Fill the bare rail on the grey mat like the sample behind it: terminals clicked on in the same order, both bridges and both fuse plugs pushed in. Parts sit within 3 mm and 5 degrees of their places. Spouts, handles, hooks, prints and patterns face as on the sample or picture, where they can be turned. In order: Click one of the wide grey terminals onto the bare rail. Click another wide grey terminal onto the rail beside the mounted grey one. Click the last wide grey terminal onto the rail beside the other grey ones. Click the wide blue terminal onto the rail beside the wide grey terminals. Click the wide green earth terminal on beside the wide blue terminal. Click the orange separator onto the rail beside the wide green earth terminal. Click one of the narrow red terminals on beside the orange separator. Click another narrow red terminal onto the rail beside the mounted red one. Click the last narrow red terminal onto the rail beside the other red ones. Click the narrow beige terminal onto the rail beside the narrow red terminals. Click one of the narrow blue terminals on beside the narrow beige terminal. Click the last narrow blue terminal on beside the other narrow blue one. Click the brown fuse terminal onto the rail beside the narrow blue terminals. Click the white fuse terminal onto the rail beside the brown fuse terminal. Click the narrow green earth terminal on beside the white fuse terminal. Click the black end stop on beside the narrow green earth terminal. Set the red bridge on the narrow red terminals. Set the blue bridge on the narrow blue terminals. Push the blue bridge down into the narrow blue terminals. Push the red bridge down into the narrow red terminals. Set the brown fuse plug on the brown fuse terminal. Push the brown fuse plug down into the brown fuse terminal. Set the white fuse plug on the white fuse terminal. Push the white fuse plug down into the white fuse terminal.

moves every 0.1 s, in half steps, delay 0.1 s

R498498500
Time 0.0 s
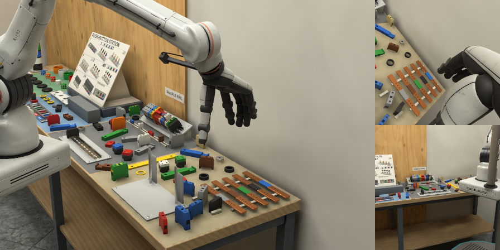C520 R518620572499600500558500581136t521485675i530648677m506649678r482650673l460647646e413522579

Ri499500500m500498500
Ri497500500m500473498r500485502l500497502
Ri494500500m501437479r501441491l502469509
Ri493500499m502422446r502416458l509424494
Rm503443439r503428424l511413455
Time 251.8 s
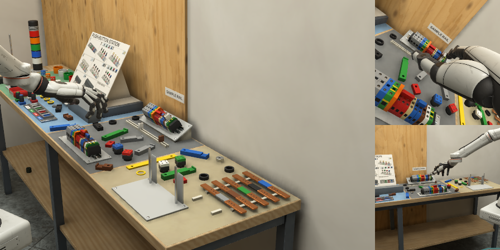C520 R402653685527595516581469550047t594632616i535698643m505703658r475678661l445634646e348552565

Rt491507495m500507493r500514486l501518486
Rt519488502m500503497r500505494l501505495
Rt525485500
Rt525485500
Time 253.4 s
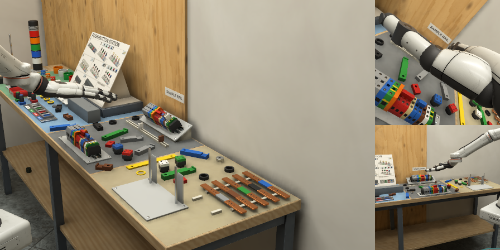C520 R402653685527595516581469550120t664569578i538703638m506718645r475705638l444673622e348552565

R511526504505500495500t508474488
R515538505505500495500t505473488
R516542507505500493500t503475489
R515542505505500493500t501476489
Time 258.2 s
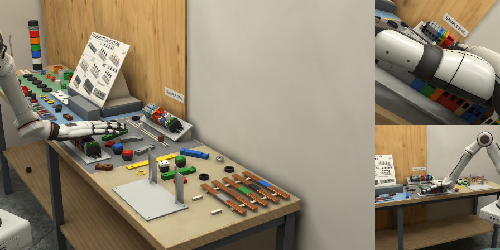C520 R410693702540588525575453547136t673501545i538703638m506718645r475705638l444673622e354568607

R502510498
R501514496500500498500
R501520496
R501524496500500498500
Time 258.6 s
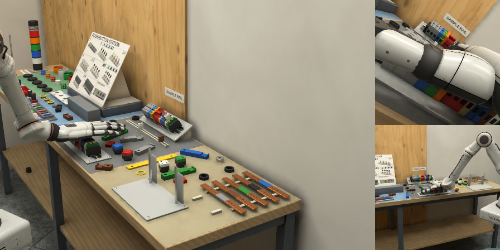C520 R409693702539588526575453547136t673501545i538703638m506718645r475705638l444673622e354569608

R501524496
R501524496499500496500
R503528495
R503530495
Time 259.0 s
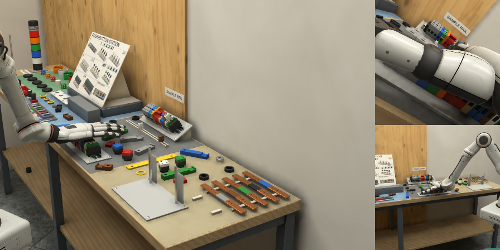C520 R409694703539588526575453546136t673501545i538703638m506718645r475705638l444673622e354569608

R505530497499500494500
R506530499
R506530499
hold
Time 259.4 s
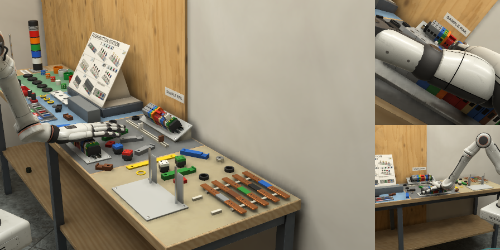C520 R410694703540588526575452546136t673501545i538703638m506718645r475705638l444673622e354570609

R501530496
R498530492
R498530492
R499530494499500496500
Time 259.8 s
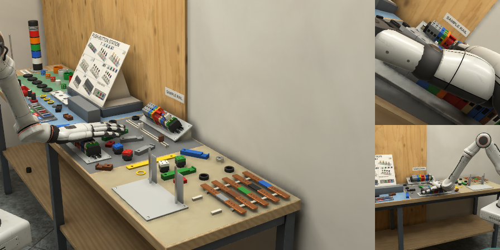C520 R409695703539588526575453546136t673501545i538703638m506718645r475705638l444673622e354570608

hold
hold
R503522495
R503514495499500496500
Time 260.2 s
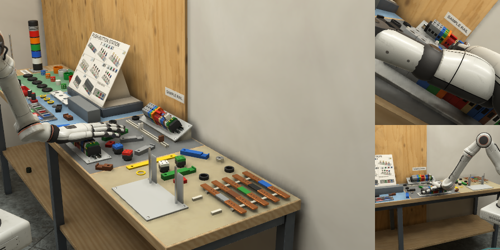C520 R409695703539589526575454547136t673501545i538703638m506718645r475705638l444673622e354569608

R503496495
R503478495
R501458496502502498500
R499444496
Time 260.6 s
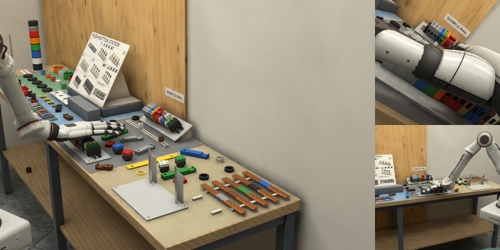C520 R409689702539588525575453547136t673501545i538703638m506718645r475705638l444673622e354567605

R492432494500500500500
R483420489498500502500
R474412483495500507500
R469412480492500512500
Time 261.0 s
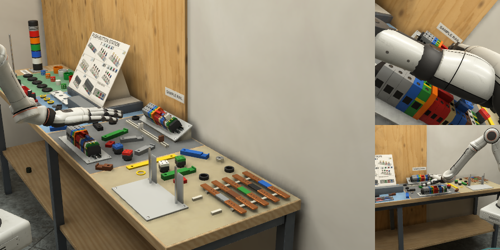C520 R406674700537590524576456547136t673501545i538703638m506718645r475705638l444673622e351560592

R469418480491498512500
R469424480491498512500
R474436483492500510500
R478446486494500510500
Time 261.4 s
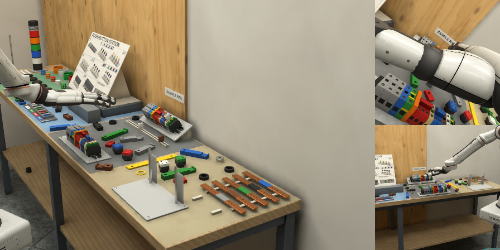C520 R399659696530594519579465550136t673501545i538703638m506718645r475705638l444673622e349554577

R486464491495500507500
R492474494497500505500
R497488495
R499494496
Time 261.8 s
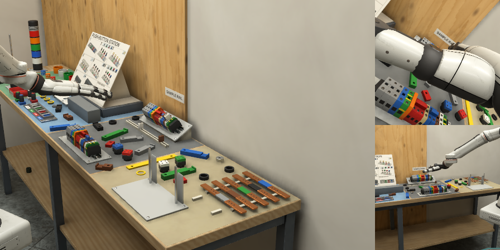C520 R396653694526595517580469551136t673501545i538703638m506718645r475705638l444673622e348553572

hold
hold
Rt499498506i499498502m500498502
Rt487486545i494486514m499469523r500488512l500498502
Rt457476584i488469527m499402531r503435533l502474518
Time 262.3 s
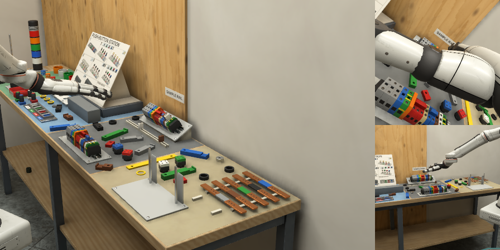C520 R396653694526595517580469551136t671497557i536700642m506711652r475703641l444673622e348553572

Rt417477602i486457531m501358487r508373509l515414519
Rt380493584i490459524m503384443r510372453l524389478
Rt398507548i496474513m501443432r507420429l521415448
Ri498488505m500488464l515469447
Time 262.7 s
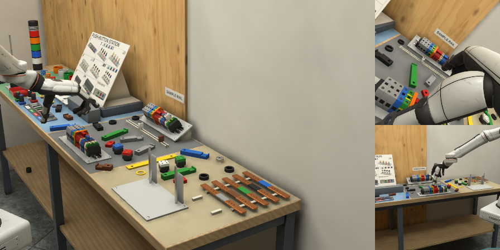C520 R396653694526595516580469551110t551477671i523652675m507564618r485560615l464559611e348553572

Rm501498488l506497475
Rt487503500m501499496r500500492l501500491
R506494499t490506502i499495502r500501494
R514482499t492511502i499489502l500500498
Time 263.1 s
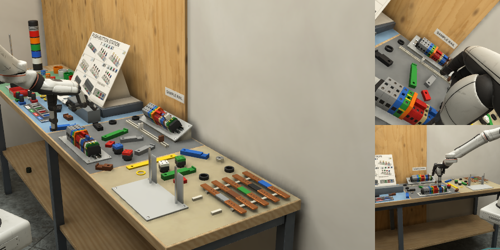C520 R397653694526595517580469551099t524485675i522648677m509562605r486557596l469556586e348553572

R535480500t498515501i500489501r500500498
R560488503500502500500t500512500i500491500
R585500503500504500500t500509499i500494498
R597506504500504500500t500510500i500492499
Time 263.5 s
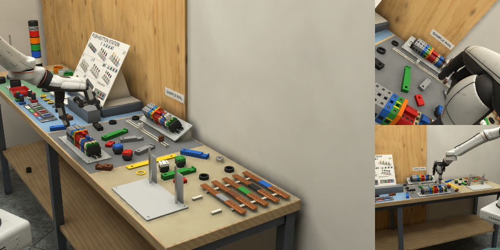C520 R408651695526595516581470550075t521501677i522633678m509562605r486557594l469556585e350554574

R603510503500504500500t500513500i500489500
R605514503502506500500t500513500i500487500
R606514505502506500500t500511500i500488500
R604514505502506500500t500510500i500488500
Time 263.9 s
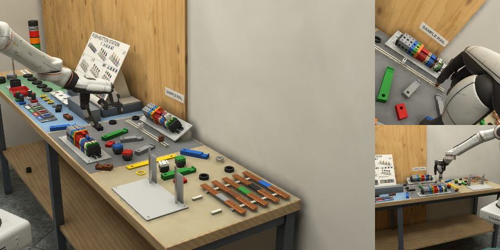C520 R431654696525596514583471547053t521516677i522618678m509562605r486557594l469556585e357556581

R604516505t500510500i500488500
R604518505502506498500t500509500i500495500
R597524504502506498500t500502500i500495500
R592532508t500502500
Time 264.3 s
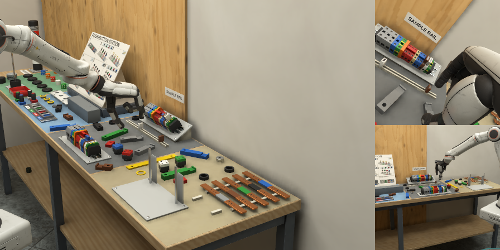C520 R453658697525596513585472544038t521526677i522608678m509562605r486557594l469556585e366561589

R576538507502504498500i500496500
R555542506t501511498i501488498m500500497r500500497l501500497
R532540505t500503500i500497500m500501500r500500499l501500500
R516532507t500499500i500502500m500500501r500500501
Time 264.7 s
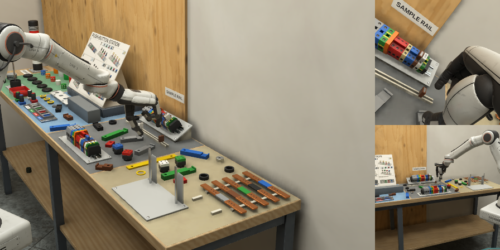C520 R465667699526596512586472543027t522532676i522599677m509562603r486557592l470556583e373566596

R507518503i499506501r500500502
R502506500m500500501
hold
hold
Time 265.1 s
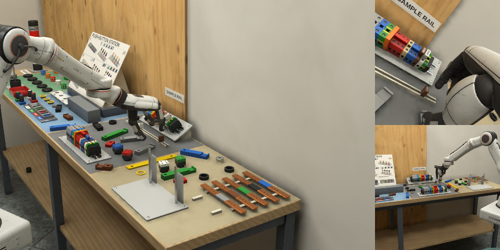C520 R466670700526596513586471543035t521527676i522605678m509562605r486557594l470556585e374567598

hold
Rt506510501i504508500
Rt503511501i504509500
Rt503518499i504509500
Rt501521497i504509500
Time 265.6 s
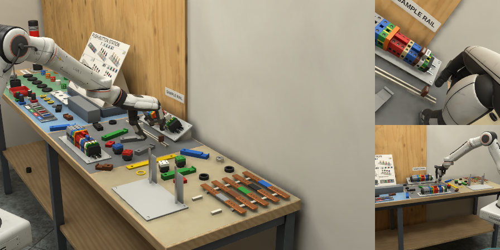C520 R466670700526596513586471543030t525536677i525613678m509562605r486557594l470556585e374567598

Rt502521496i504508500
Rt502519496
Rt503518496
Rt503517495
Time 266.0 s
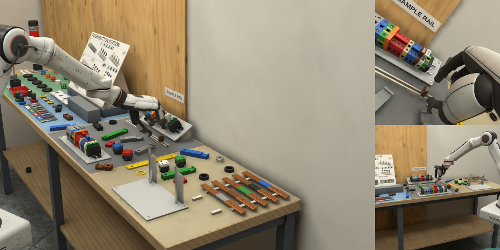C520 R466670700526596513586471543010t527561673i529621678m509562605r486557594l470556585e374567598

Rt502513496
hold
Rt501503499
hold
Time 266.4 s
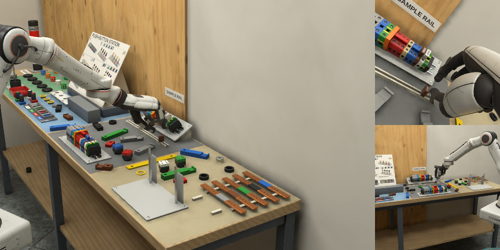C520 R466670700526596513586471543000t530576669i529622678m509562605r486557594l470556585e374567598

R500500500
R507510503
R512520508
R514530507
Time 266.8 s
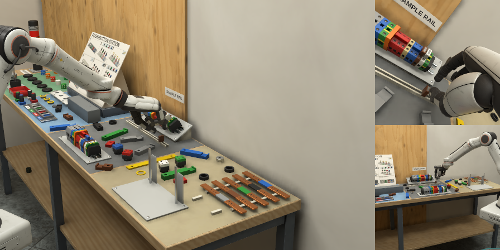C520 R468673701526596513586471543000t530576668i529622678m509562605r486557594l470556585e376569600

R512534506
R507532503
R502524502
R500512500
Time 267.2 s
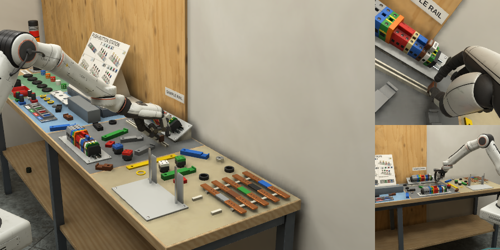C520 R470679702526596513586471543000t530576668i529622678m509562605r486557594l470556585e378572603

hold
R500498498500500502500
hold
hold
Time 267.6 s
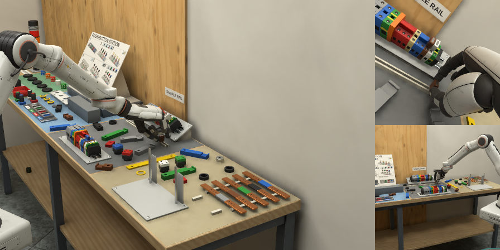C520 R469680702526596513586471543000t530576668i529622678m509562605r486557594l470556585e379572603

Ri500490500
Ri502493501
Ri504488500
Ri503488499
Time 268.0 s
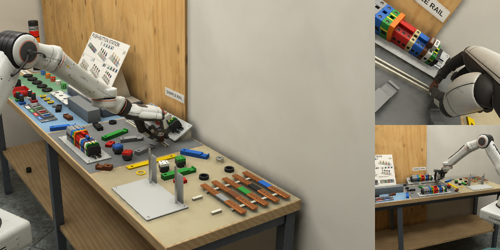C520 R469680702526596513586471543000t530576669i532614679m509562605r486557594l470556585e379572603

Rt500501499i503488499
Rt499503498i502488499
Rt499506497i501488499
Rt500508496
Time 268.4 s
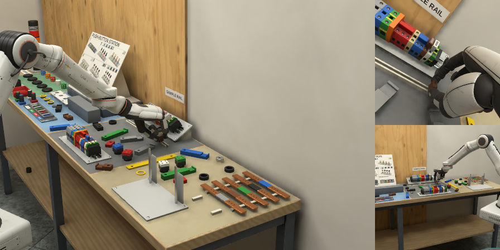C520 R470680702526596513586471542000t530574669i536610679m509562605r486557594l470556585e379572603

Rt501510495
Rt501511494
hold
hold
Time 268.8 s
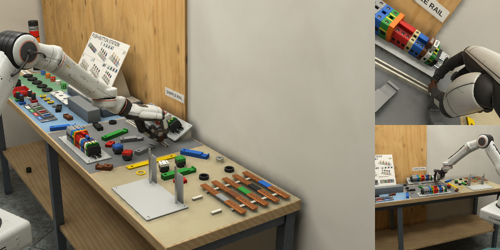C520 R470680702526596513586471542000t530576668i536610679m509562605r486557594l470556585e379572603

Rt499501500i495494501
Ri495495501
hold
Rt500503499
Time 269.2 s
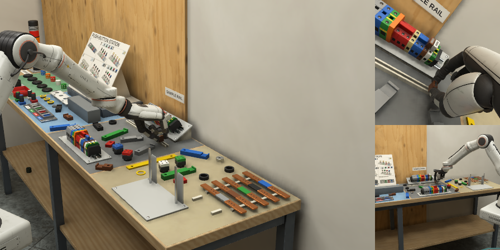C520 R470680702526596513586471542000t530575669i532611680m509562605r486557594l470556585e379572603

Rt500504499i498494500
hold
Rt500505498i497494500
hold
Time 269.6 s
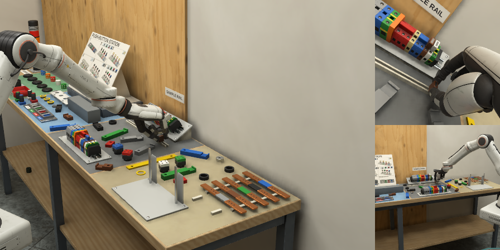C520 R469680702526596513586471543000t529576669i530611680m509562605r486557594l470556585e379572603

hold
Rt502501498i501488499
Rt503502497
Rt503502496
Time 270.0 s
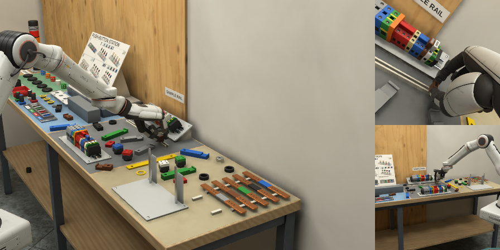C520 R470680702526596513586471542000t530575669i530610680m509562605r486557594l470556585e379572603

Rt501504496
Rt501506496
Rt501507498
R498500498t501510497
hold
Rt498501500
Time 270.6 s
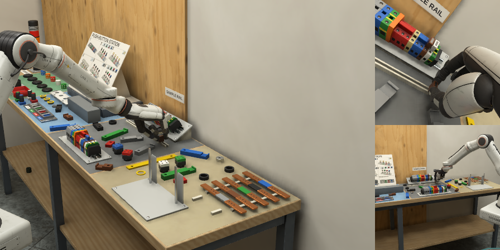C520 R470680702526596513586471542000t532577668i530610680m509562605r486557594l470556585e379572603

Rt497501500
Rt496501500
hold
Rt499502500i500496499
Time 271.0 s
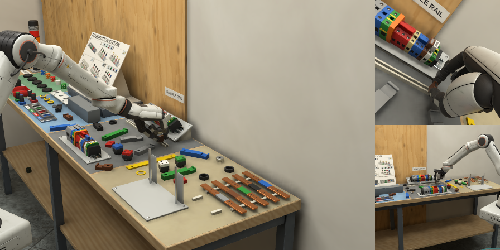C520 R470680702526596513586471542000t529575669i530610680m509562605r486557594l470556585e379572603

Rt500503499i500488498
Rt500504499i500488499
hold
Rt501505498
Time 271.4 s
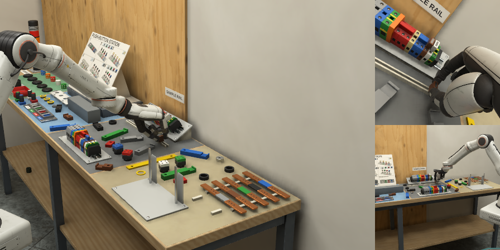C520 R470680702526596513586471542000t529575670i531610680m509562605r486557594l470556585e379572603

Rt501505497
hold
hold
hold
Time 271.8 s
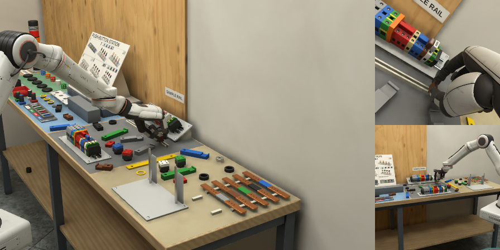C520 R470680702526596513586471542000t530576669i531610681m509562605r486557594l470556585e379572603

hold
R497486497
R495468495
R490442494
R482424492
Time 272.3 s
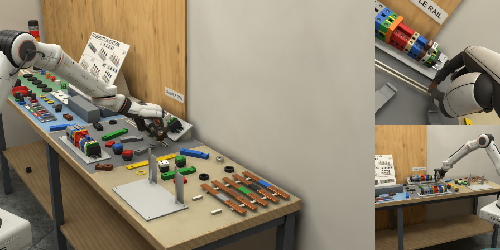C520 R469676701526596513586471542000t530574669i531609681m509562605r486557594l470556585e377570600

R466416485500498500500
R448420477
R429436469500498498500
R414458466500496498500
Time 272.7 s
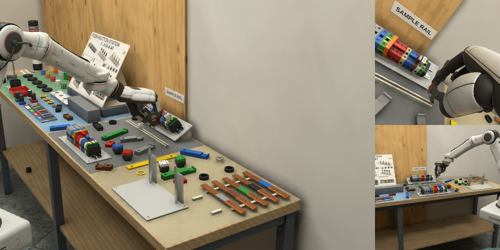C520 R460659698526595514585470543000t530574670i531609681m509562605r486557594l470556585e367561590

R408478464500496500500
R403490463
R403498461500498502500
R401500461500496500500
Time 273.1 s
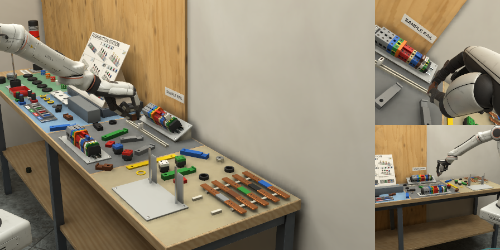C520 R440655691527595515584469545000t530574670i531609681m509562605r486557594l470556585e357555578

R401502461
R403506463498498502500
R408512464498498502500
R414520466
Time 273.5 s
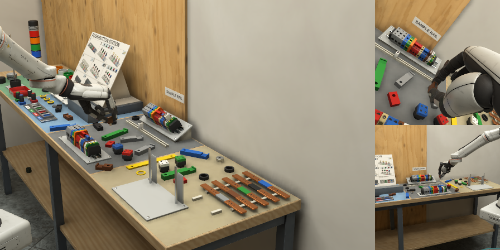C520 R419655683528594517583467546000t530574670i531609681m509562605r486557594l470556585e350553567

R435532474498498502500
R457540481
R479536490
R493528495
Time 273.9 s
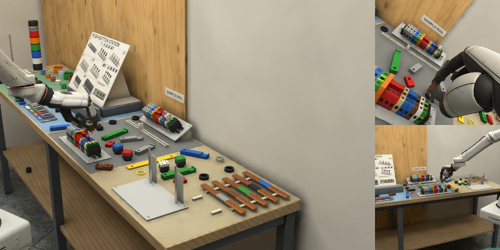C520 R407662678528595517582467547000t530574670i531609681m509562605r486557594l470556585e349552566

R500516498
hold
hold
hold
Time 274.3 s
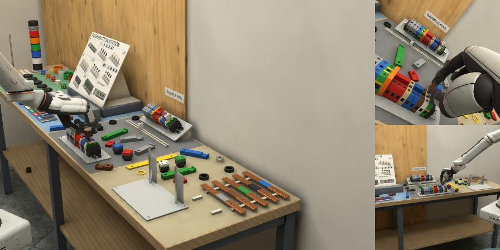C520 R406665678527595517582468547000t530574670i531609681m509562605r486557594l470556585e349553567

R499498504497504503500
R496500509495510505500
R496504509495510505500
R497508505497506505500
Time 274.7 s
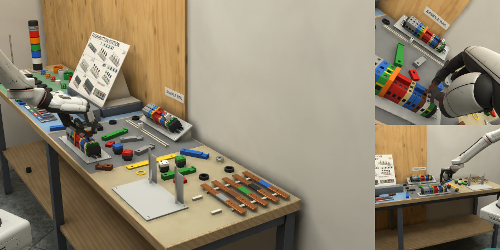C520 R406666680525596513585472544000t530574670i531609681m509562605r486557594l470556585e350553570

R498508500
R500506498
R502506498
R502508500
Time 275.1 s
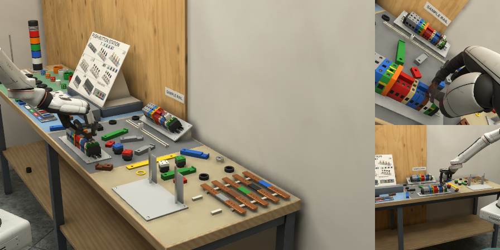C520 R405667680524596512586473543000t530574669i531609681m509562605r486557594l470556585e350553572

R502510500
R502512498
R502512498
hold
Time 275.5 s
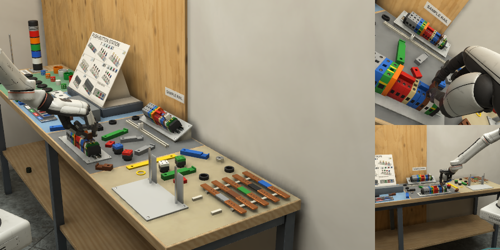C520 R406668680524596513586473543000t530575669i531609681m509562605r486557594l470556585e350554573

hold
hold
R502502498t501501500i500494500
R502496498t499500500i500499500
Rt500499500i500501500
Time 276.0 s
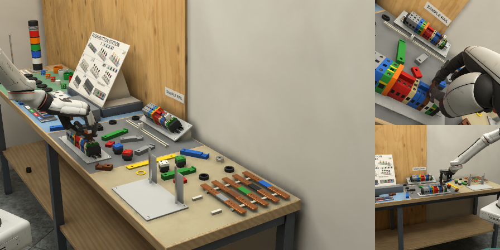C520 R406668680524596512586473543000t530574669i531610681m509562605r486557594l470556585e350554572

R500496498t500499500i500502500
R500486498t500498500i500502500
R500474498t500497500i501502500
R500460500500498500500t497479504i497507499
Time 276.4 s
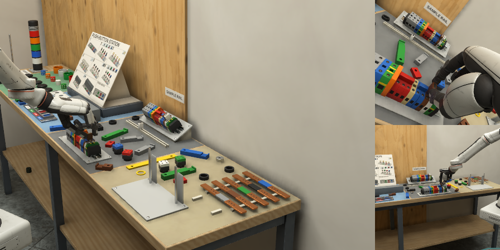C520 R406666680524596512586473543000t529572669i531612681m509562605r486557594l470556585e350553571

R498452502502494498500t495463506i494511498
R497450503501490496500t494455506i493514498
R493456504501488496500t495462503i494513498
R493466504501490496500t497476501i496507499
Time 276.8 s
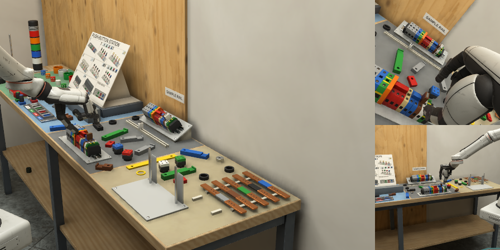C520 R405656681526596514583471548046t523527676i524627679m509562605r486557594l470556585e349552564

R496478501502494498500i498501499
R498488500502496500500i499497500
Rt499498500i499496500
Ri500496500
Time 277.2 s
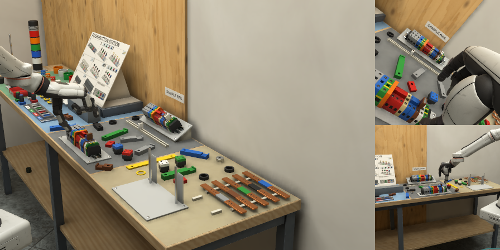C520 R404653682526595516581469551058t521515676i521626678m509562605r486557594l470556585e348552562

Ri500496500
Ri500496500
Rt501500500
Rt523512502i501512499m500500508r500500501
Rt559541492i504539491m498515545r500497520l500499506
Rt576574470i510563476m496576572r495533566l495510541
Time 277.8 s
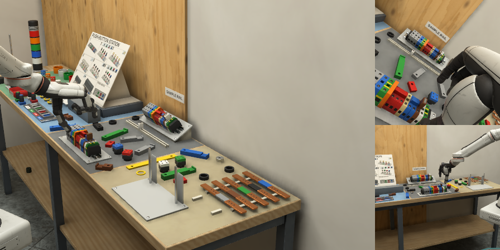C520 R404653682526595516581469551054t534520678i522629678m509561611r486557595l470556585e348552562

Rt554596445i512557471m497638541r487606569l481556562
Rt495599435i512542469m500638492r489648519l470607536
Rt478564454m501583466l477606496
Rt479528481m501524483l492560479
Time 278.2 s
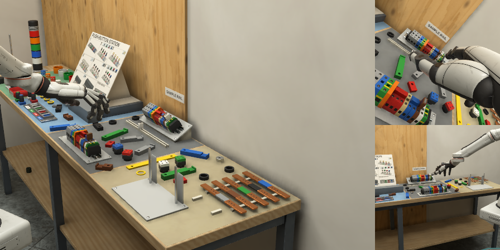C520 R404653682526595516581469551047t595633615i536698644m506704658r474679660l445634647e348552562

Rt492505498i501503496m500507493r501512488l501520484
Rt520487504l501507493
Rt524488497r500502498
Rt525488496
